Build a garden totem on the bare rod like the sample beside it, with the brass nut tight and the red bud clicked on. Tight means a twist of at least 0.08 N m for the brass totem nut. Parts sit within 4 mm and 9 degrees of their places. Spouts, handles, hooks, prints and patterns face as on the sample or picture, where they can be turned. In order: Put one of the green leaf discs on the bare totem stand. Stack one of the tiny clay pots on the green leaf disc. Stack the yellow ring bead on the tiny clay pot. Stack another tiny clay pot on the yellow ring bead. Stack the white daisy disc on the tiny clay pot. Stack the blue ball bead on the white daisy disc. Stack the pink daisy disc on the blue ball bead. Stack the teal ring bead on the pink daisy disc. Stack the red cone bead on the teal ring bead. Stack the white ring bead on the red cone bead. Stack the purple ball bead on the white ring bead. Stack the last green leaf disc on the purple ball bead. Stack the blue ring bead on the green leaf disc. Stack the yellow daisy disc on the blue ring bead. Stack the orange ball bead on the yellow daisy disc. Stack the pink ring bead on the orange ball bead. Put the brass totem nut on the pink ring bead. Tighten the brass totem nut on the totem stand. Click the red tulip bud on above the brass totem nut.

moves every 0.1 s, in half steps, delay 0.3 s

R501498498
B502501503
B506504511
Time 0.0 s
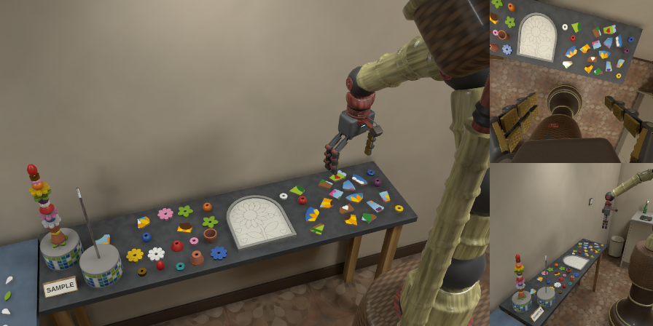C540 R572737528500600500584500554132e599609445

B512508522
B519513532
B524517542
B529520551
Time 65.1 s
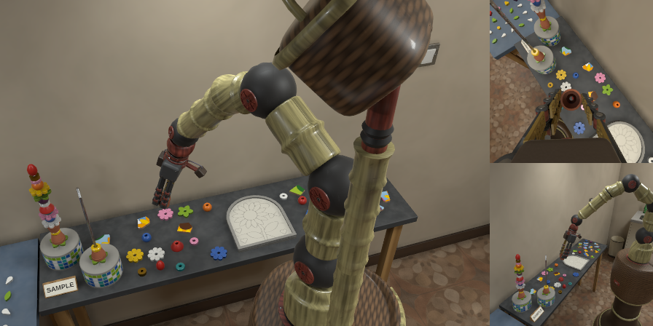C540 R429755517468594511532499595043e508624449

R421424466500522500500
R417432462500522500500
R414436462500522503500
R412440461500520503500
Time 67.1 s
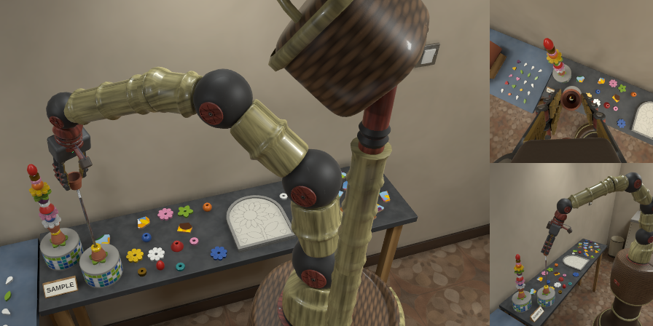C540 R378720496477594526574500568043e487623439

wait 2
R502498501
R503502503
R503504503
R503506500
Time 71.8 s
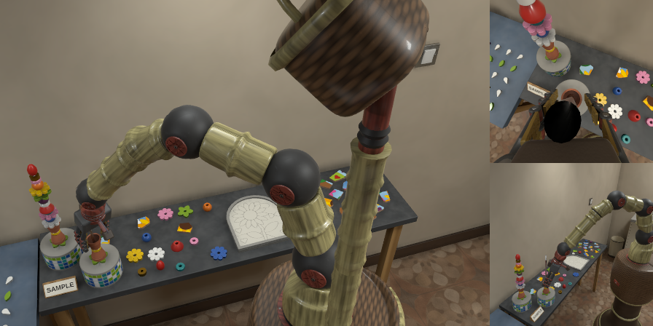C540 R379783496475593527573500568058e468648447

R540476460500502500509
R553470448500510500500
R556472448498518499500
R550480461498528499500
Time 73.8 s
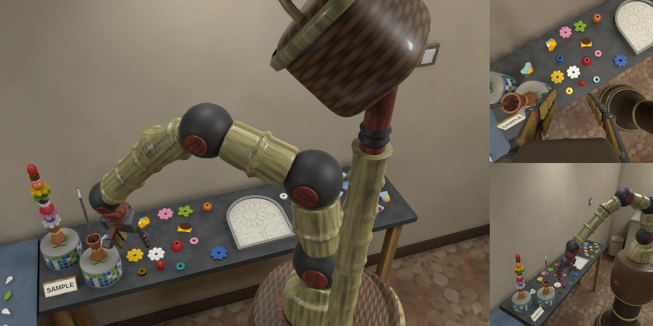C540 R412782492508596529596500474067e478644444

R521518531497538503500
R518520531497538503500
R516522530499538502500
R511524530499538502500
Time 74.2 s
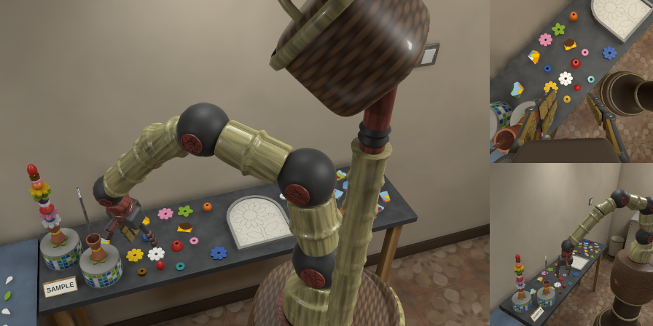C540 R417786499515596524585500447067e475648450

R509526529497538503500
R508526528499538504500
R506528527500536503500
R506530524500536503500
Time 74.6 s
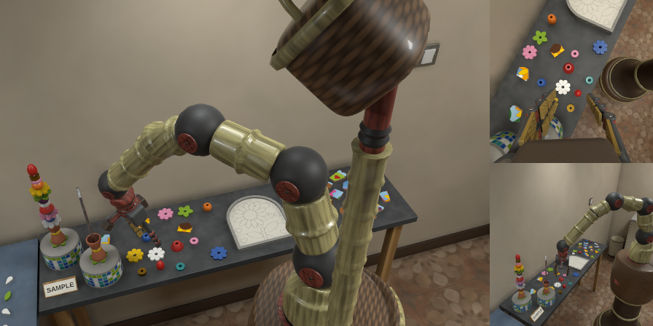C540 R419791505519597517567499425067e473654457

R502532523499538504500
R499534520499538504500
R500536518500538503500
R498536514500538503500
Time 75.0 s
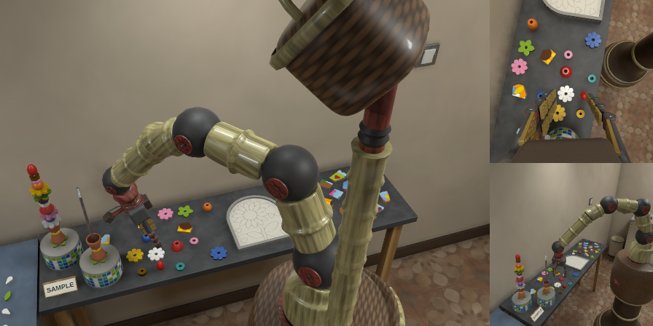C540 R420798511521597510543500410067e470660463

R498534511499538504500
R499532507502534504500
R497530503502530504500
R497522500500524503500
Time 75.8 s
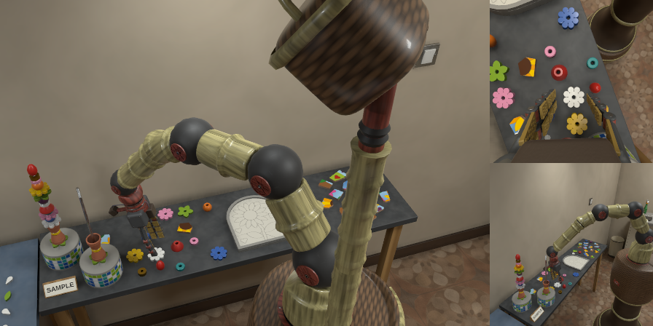C540 R419813516520598498495499400067e467673472

hold
hold
hold
R501496496
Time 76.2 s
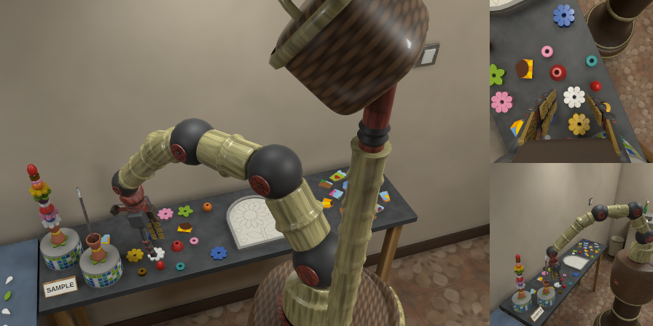C540 R419813516519598498493500400067e467673472

hold
hold
hold
R497508492
R492520485
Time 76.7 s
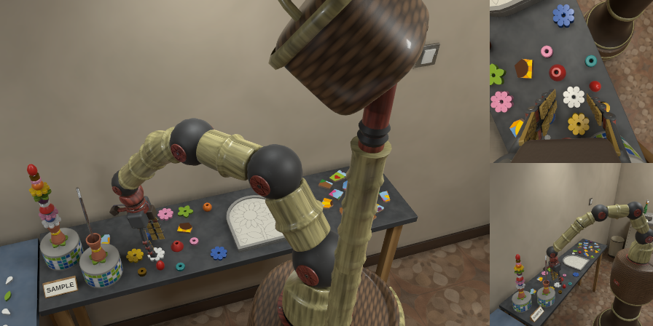C540 R419813516519598498493500400067e467673472

R495526485
R497522492500500500495
R500518497
R501514498
R501504498502500501500
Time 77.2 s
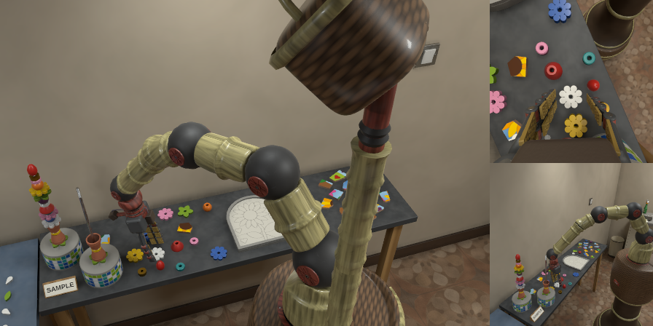C540 R417817514519598498493500400067e465676471

hold
R503496497
R503498497500500500482
hold
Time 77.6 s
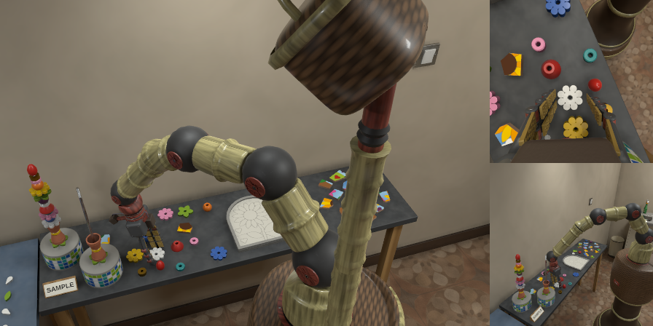C540 R417821514519598498492500400065e464678472

hold
hold
hold
hold
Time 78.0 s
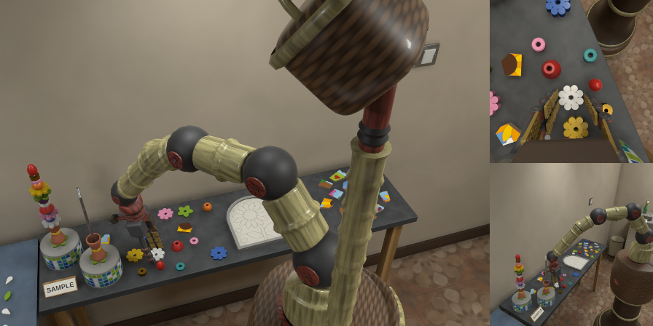C540 R417821514519598499492500400054e464678472

hold
hold
R501476498500494500500
R501454498500488500500
R497436503500476500500
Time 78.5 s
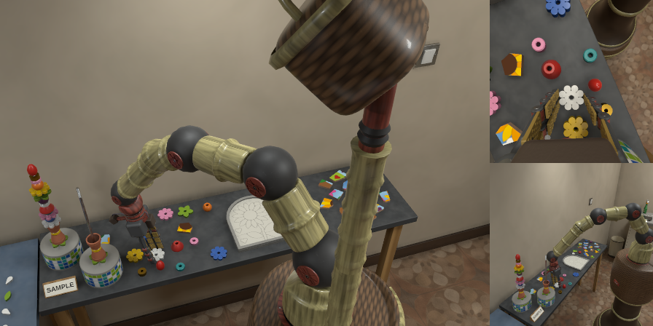C540 R417821514519598499493500400053e464678472

R500434503498468499500
R499434507498462499500
R498436509500462500500
R498436509500462500500
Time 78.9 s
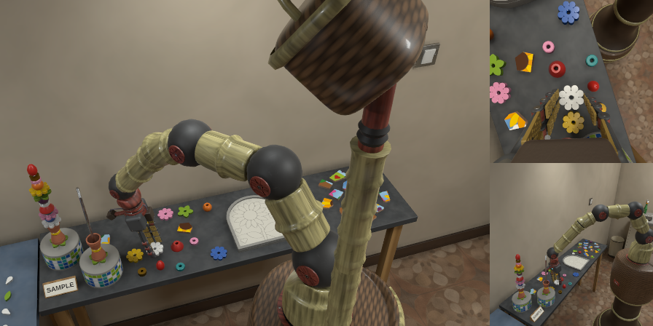C540 R417812514519598501506500400053e466672470

R498434506501462498500
R497434503501462498500
R499434502500462500500
R500432500498462499500
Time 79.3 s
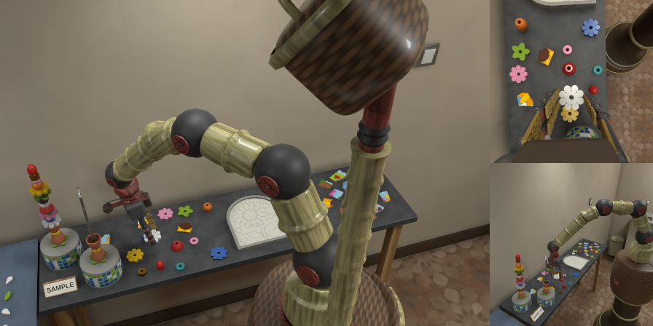C540 R416797516517598507537500407053e470661466

R498430499498462499500
R497428495500462500500
R497426492500462500500
R495424490501462498500
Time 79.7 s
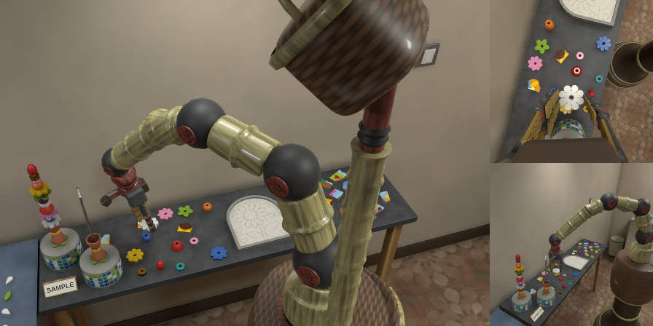C540 R416785517515598511559500419053e474654463

R492424488500462497500e517472478
R489424485498462499500e518472479
R490426484498462499500e518470479
R489422482500462500500e518470479
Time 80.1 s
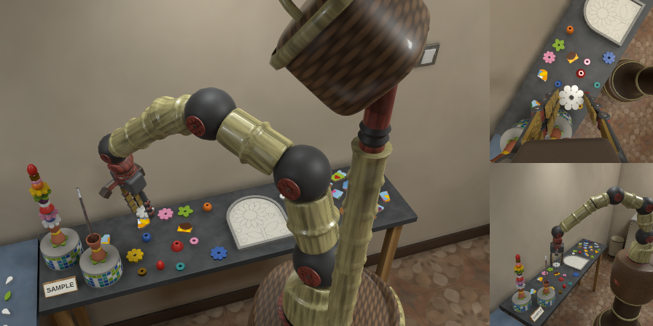C540 R414768515511598516582500442053e480642456

R486424480500462500500
R482424479500462500500
R477424477500462500500
R473428476498462499500
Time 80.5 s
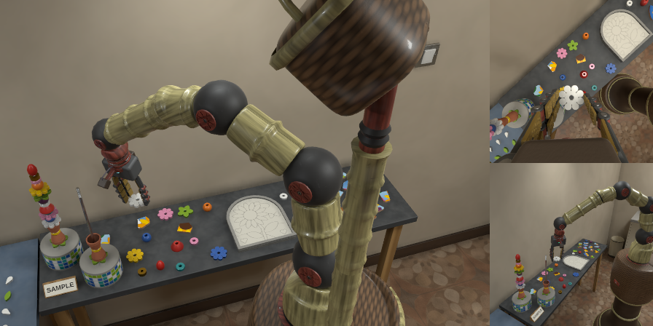C540 R412754512507598518593500465053e485636452

R470430474498462499500
R464434474500462500500
R460438473500462500500
R456444472500462500500
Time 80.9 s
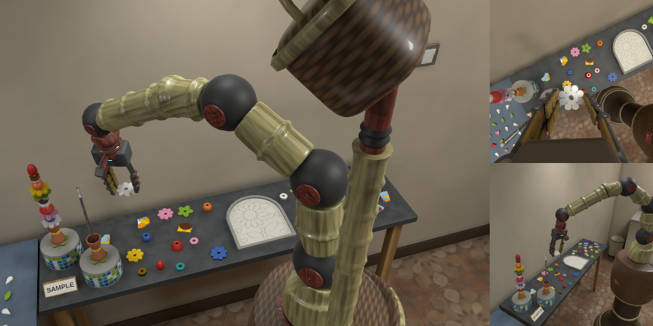C540 R405737506501598519600500496053e489629446

R451450473500462500500
R449460477500462500500
R445466478499460502500
R446480480499460502500
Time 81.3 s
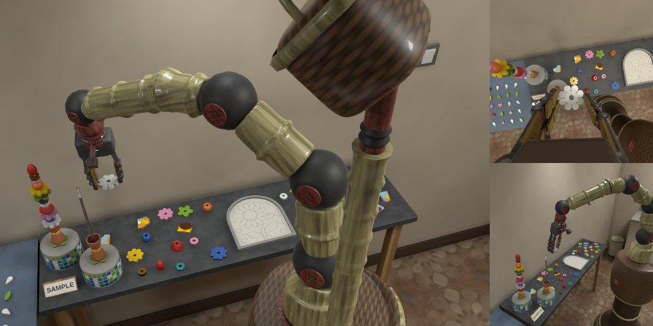C540 R397727501496598519598499521053e489627443

R448488484499462502500
R458502487500464500500
R470510492500468500500
R484512497500476503500
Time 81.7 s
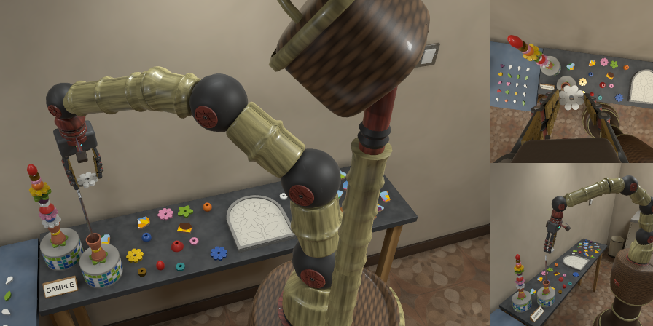C540 R385721497491598517587500549053e485628443

R494508500500484503500
R503502500500492500500
hold
hold
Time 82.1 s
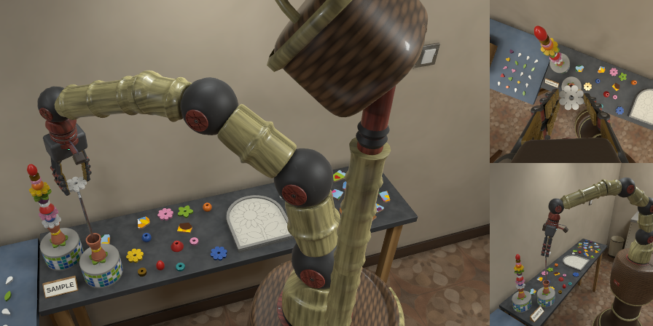C540 R378724496488598514575500566053e481630444

hold
hold
R504496501
hold
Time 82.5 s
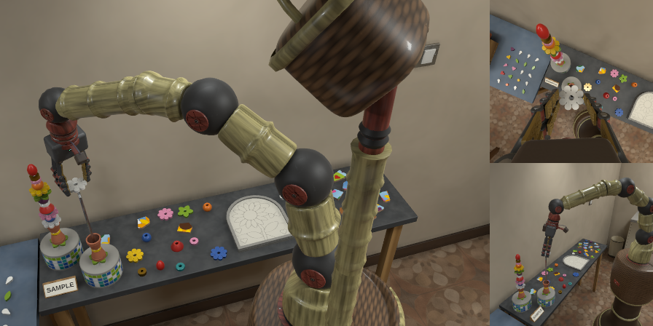C540 R378724496488598514574499568053e480630444

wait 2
R503498503
R503500503
R504502501
R503504500
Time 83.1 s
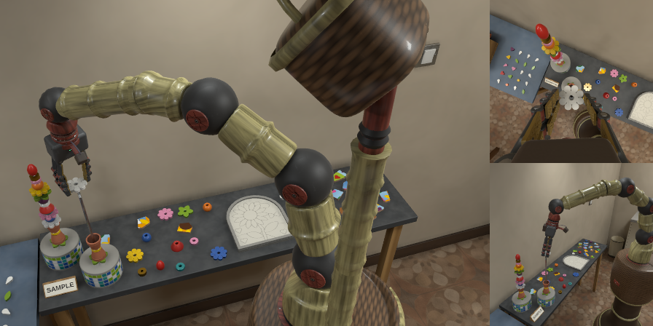C540 R378724496488598514574499568053e480630444

R503504500
R503504500
R503504500
R503504500
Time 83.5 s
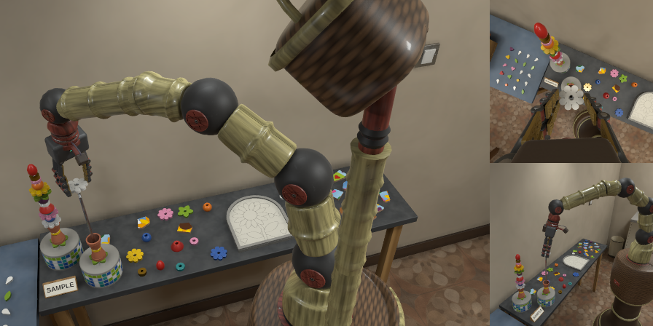C540 R379726496488598514574499568053e480631445

R503504500
R503506500
hold
hold
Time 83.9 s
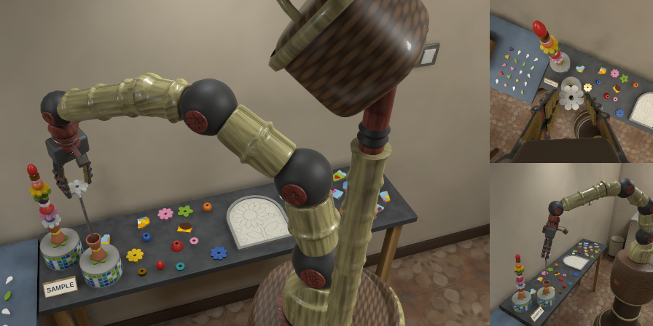C540 R379727496488598514574499568053e480631445

R503496500
hold
hold
R504522498502500504500
R506552500506500508500
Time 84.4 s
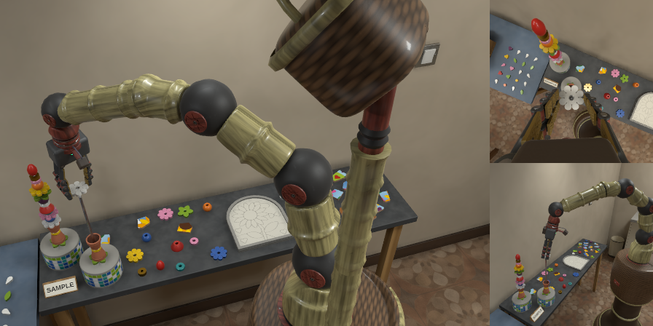C540 R379728496488598514574499568053e480631445

R507578498512500511500
R505586497517500514500
R507594495515502513500
R505596497509502511500
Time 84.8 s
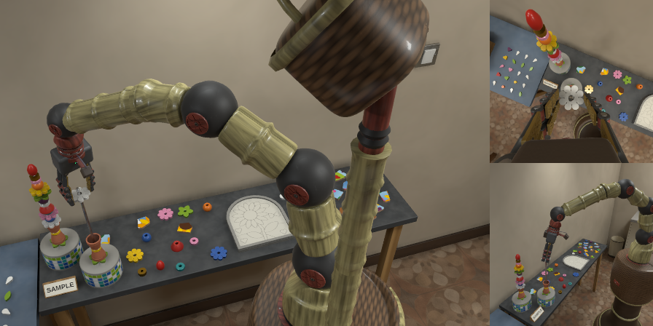C540 R379738496483597518574500567053e480633444

R504596498
R504596498500502500500
R504586498
R504574498500502500500
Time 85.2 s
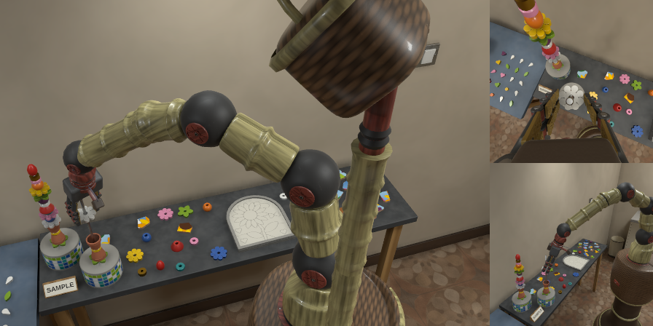C540 R379759496476594526575500566053e478639443

R504552498
R504534498
R504516501
R504504501498500499515
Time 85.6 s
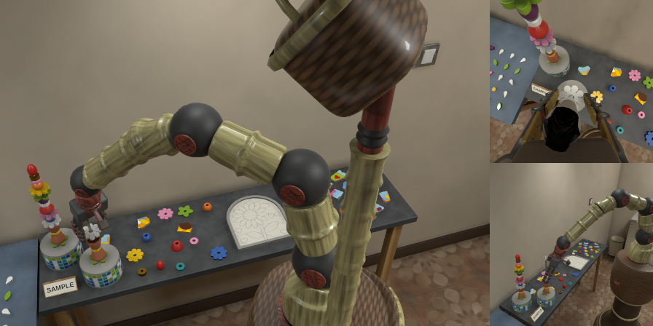C540 R379775495477594526576500565053e473646445

hold
R504496498500500500500
hold
hold
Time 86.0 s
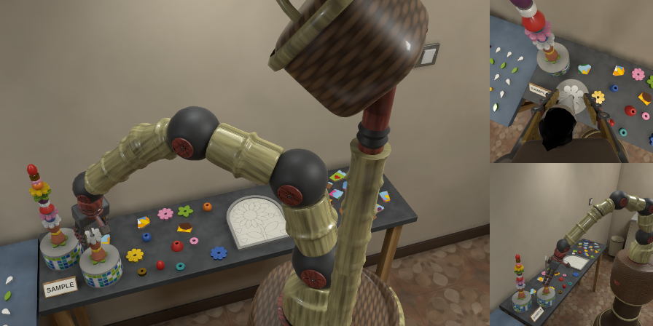C540 R379778496477594526576500565053e472648446

hold
hold
hold
R519488482
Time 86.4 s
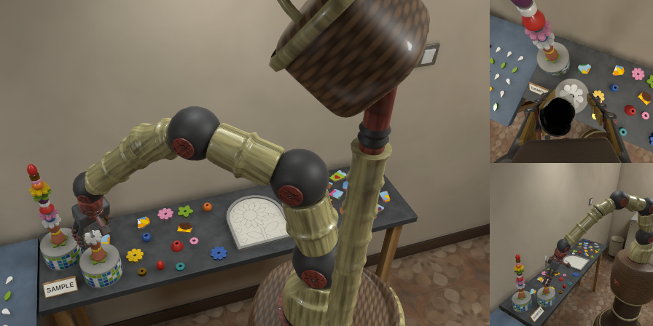C540 R379778495477594526576500565069e472647446

R536478462500500500477
R549470450500502500500
R555472455500506500500
R570482481500512500500
R580492514498520499500
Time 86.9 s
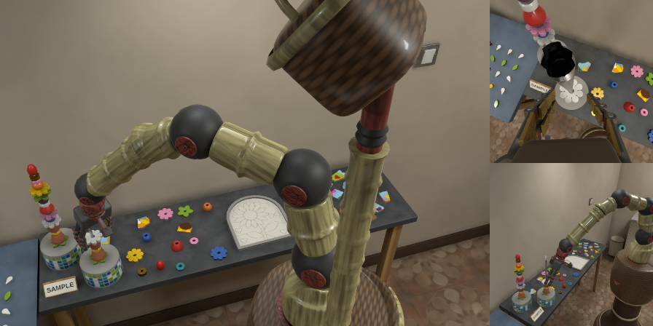C540 R383776492477594526576500566069e475644443

R581510547498524499500
R573530569498526499500
R554550581498528499500
R531560586500528500500
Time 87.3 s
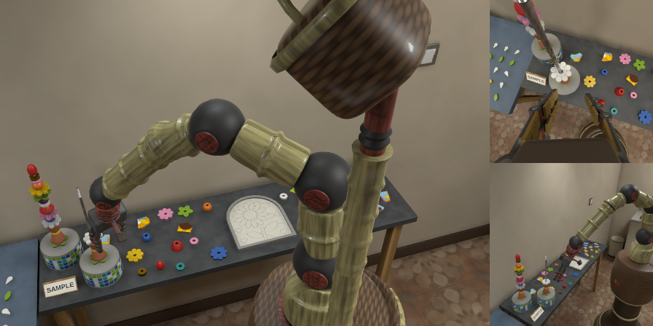C540 R397772487479594528581500559054e485638439

R516568585501526498500
R509570584501524498500
R504572583502524501500
R503570582502524501500
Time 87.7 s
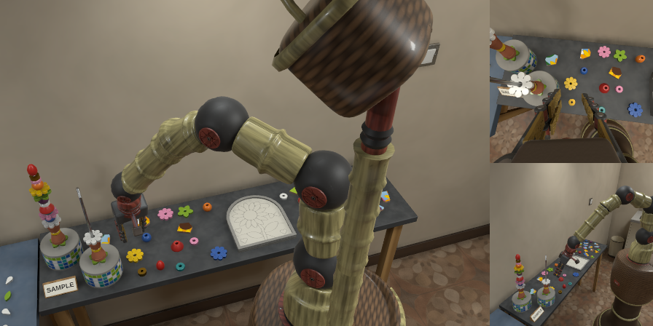C540 R409784505486594531592501539046e482646450

R505568573502524501500
R504562562502522501500
R503550542503516500500
R502536525503512500500
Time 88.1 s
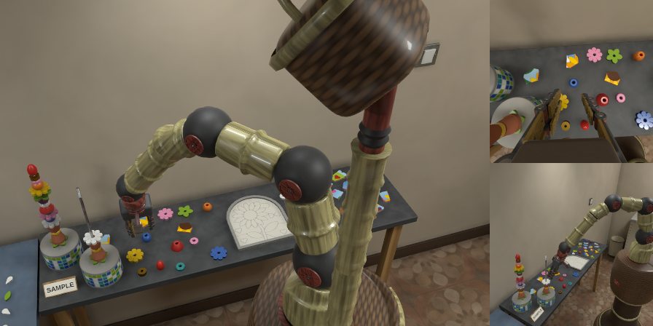C540 R409798521492594532597500525046e476657459

R501518508
hold
hold
hold
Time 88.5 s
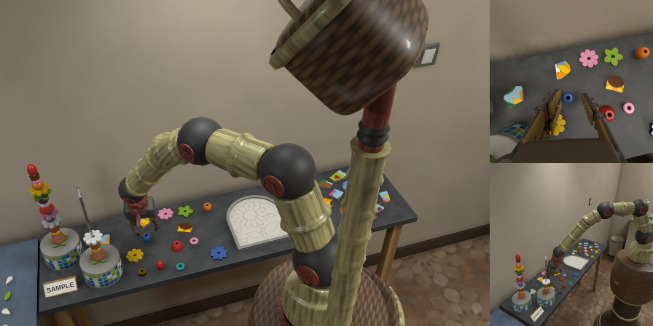C540 R410811531497594533599499511046e472669466

hold
R500498497
hold
R500496497
